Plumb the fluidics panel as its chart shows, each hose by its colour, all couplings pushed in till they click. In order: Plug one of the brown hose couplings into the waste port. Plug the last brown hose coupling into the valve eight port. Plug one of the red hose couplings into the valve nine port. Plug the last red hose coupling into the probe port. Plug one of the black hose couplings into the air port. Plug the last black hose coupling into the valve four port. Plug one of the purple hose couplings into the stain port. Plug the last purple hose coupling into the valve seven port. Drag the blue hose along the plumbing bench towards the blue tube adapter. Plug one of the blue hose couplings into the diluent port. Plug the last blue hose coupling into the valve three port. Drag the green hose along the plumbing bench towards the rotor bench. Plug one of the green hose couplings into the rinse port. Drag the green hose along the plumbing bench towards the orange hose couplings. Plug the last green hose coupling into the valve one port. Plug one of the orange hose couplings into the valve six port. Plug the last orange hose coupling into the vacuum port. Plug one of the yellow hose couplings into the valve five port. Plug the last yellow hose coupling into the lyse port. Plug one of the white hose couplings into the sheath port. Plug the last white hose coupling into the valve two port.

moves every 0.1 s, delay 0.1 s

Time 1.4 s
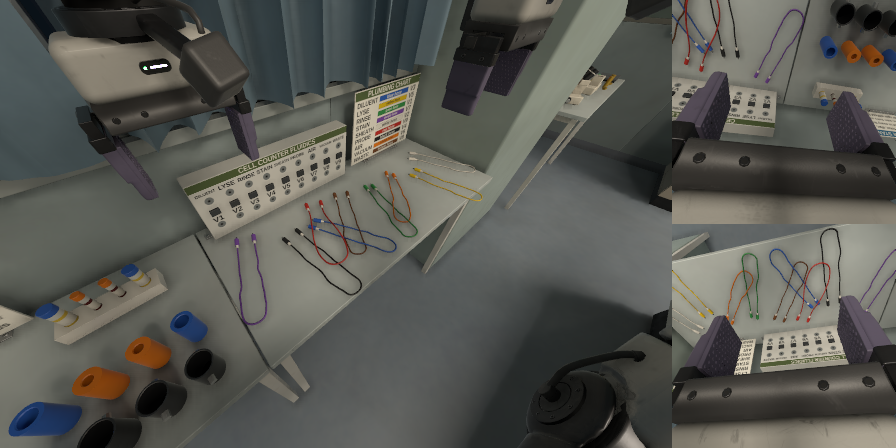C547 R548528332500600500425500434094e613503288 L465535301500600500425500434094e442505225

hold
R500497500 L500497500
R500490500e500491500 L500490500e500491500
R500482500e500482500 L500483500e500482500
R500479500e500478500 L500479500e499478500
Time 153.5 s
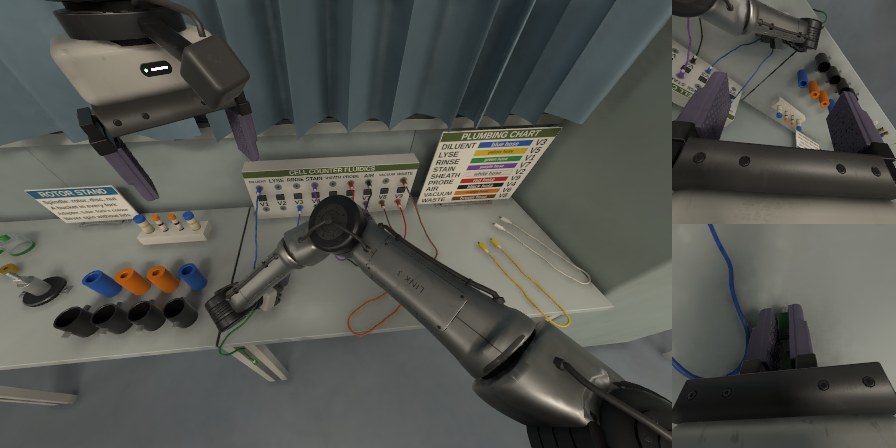C547 R463647332549550572583500444012e505576317 L465535301500600500425500434094e442506225

R500470512500495500500
R502467530500489500500
R505470544500484500500
R507473550500482500500
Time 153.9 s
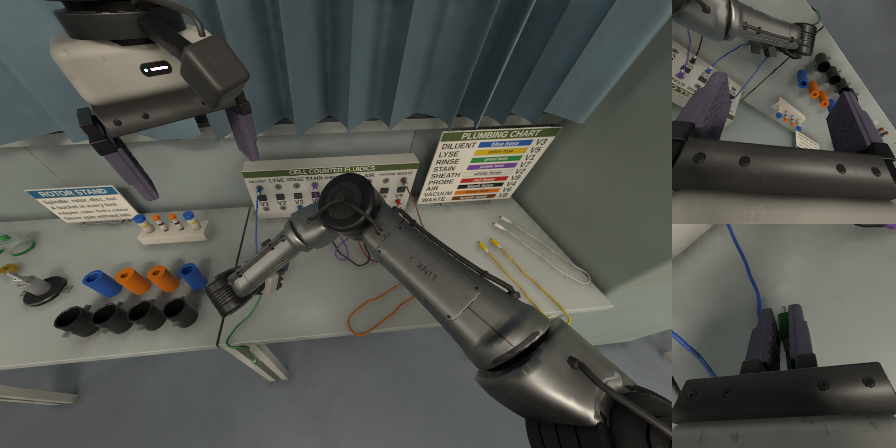C547 R464634343537550578590500457012e512565323 L465535301500600500425500434094e442506225

R507475551500481500500
R506475550501480500500e545489522
R505475550501481500500e549498522
R507475551501481500500e550502520
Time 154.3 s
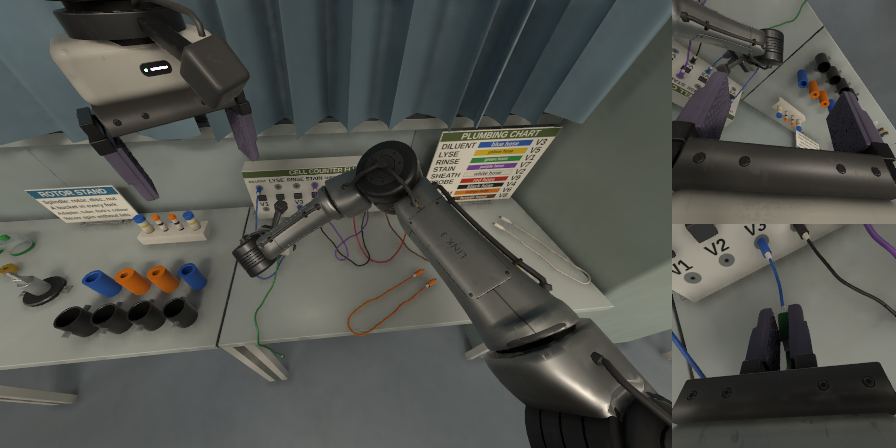C547 R466623364514550586599500484012e530559332 L465535301500600500425500434094e442506225

R506475550501482500500e544497514
R505477548500483500500
R502483541500487500500
R501490532500493501500
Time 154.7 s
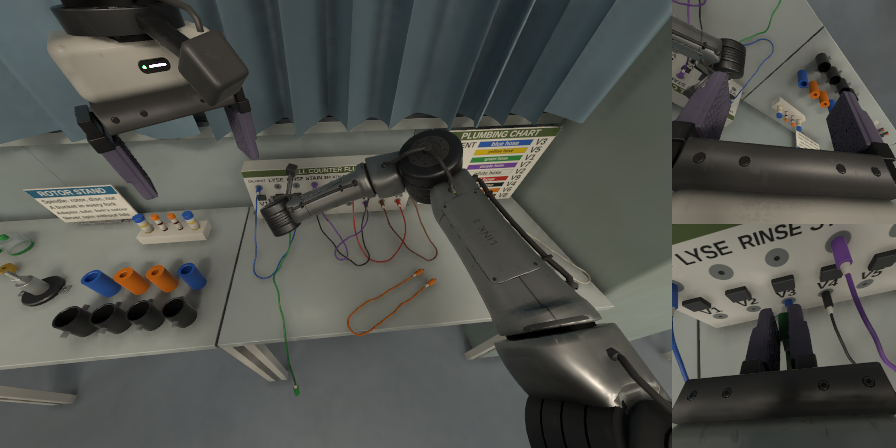C547 R468613384494549587600499507012e545556336 L465534301500600500425500434094e442505225

R500496520500497501500
R499499508
hold
hold
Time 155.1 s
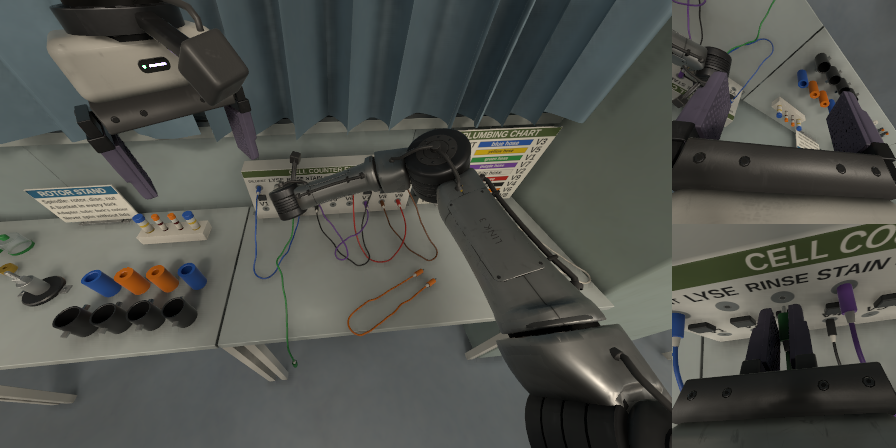C547 R468612390491549586599500510012e546557337 L465534301500600500425500434094e442505225

hold
hold
hold
hold
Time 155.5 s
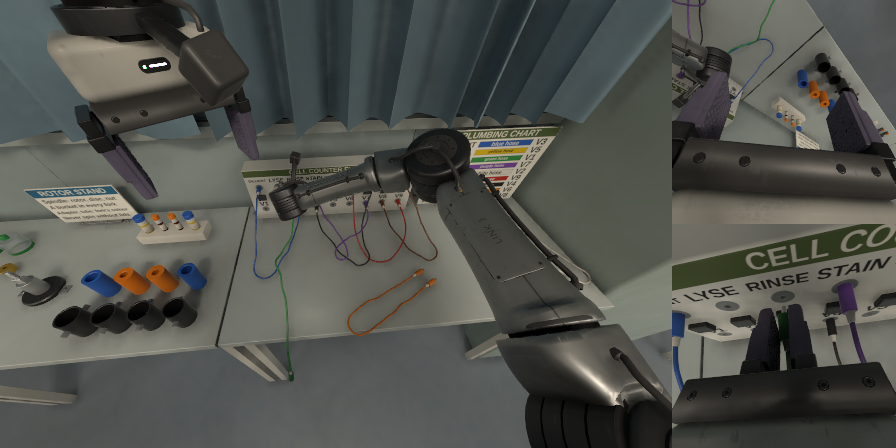C547 R468612390491549587599500510012e546557337 L465535301500600500425500434094e442505225

hold
hold
hold
hold
